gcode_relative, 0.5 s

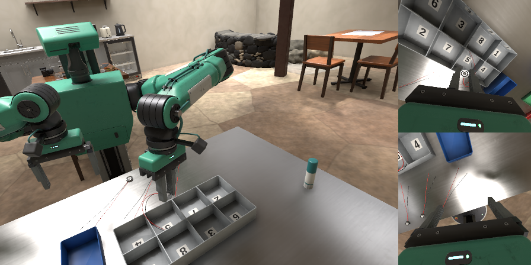R 533 -38 132, 0 0 -100, 0 -100 0, 110. L 672 179 100, 10 -10 -99, 58 -80 14, 21. Camera 1096 133 494, -83 28 -49, 37 93 -9

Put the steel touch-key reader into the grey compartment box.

T1 G91 G1 X0.0 Y0.1 Z0.0
T2 G91 G1 X-7.9 Y-14.4 Z-18.7 A5.1 B-3.5 C-43.2 S0.0
